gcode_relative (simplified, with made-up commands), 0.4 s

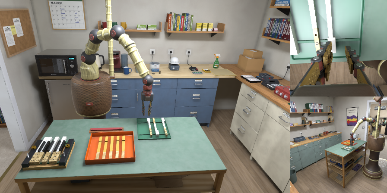R 416 488 97, 0 -1 -100, -2 -100 1, 30. Base. Camera 1715 334 853, -90 10 -42, 10 100 2

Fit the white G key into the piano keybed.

G91 G1 X-3.9 Y11.3 Z-11.7
